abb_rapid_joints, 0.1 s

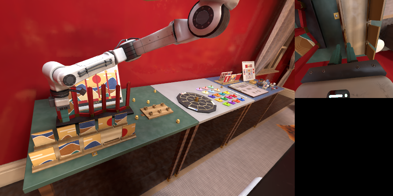R joints -19 64 -103 89 64 -78 22, 596 472 135, 0 0 -100, -100 -3 0, 20. Torso joints 599. Base. Camera -22 456 570, 72 -51 -47, -52 -85 13
MoveAbsJ [-18.7,64.1,-102.5,88.8,63.8,-78.3,21.7], vmax, fine, tool0;
g_MoveTo 20.0;
Set_torso [599.0];
Set_base [0.0,0.0,0.0];

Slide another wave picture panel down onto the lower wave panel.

MoveAbsJ [-20.6,61.9,-103.8,85.3,62.1,-75.7,22.0], vmax, fine, tool0;
Set_base [0.1,-0.1,0.0];
